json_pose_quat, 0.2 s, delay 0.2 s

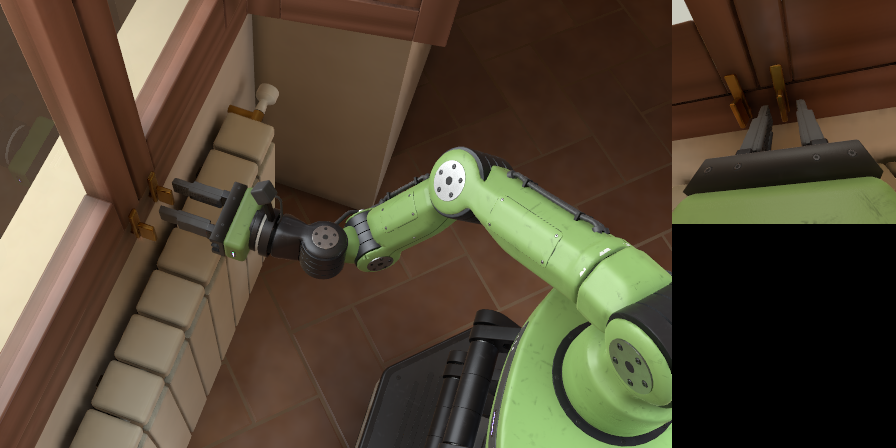R 632 -92 742, 100 0 -2, 0 -100 0, 36. Camera 313 355 1826, 8 -41 -91, -94 -32 7
{"arm": {"position": [0.632, -0.092, 0.742], "rotation": [0.002, -0.714, 0.000, -0.701], "gripper": 0.036}}

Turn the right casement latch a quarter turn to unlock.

{"arm": {"position": [0.638, -0.091, 0.741], "rotation": [0.000, -0.707, -0.001, -0.707]}}
